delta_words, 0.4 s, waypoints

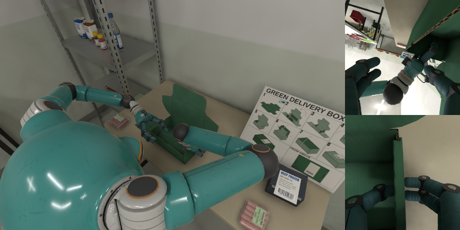R 60 762 530, 27 92 29, 73 0 -68, 4, tips 0 -12 129, 12 9 129, -12 9 128. L -110 656 551, 67 35 -65, 62 22 75, 76, tips 0 47 146, 12 -46 146, -12 -46 147. Base. Camera 1573, -5 70 72, 100 7 0

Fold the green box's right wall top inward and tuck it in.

R down 1 tipaway 0 close 4t500517490i500487493m500481484 L right 46 up 1 near 66 tipnear 18 ccw 17 tipleft 5t500500501i500500500m500500500 B500500500
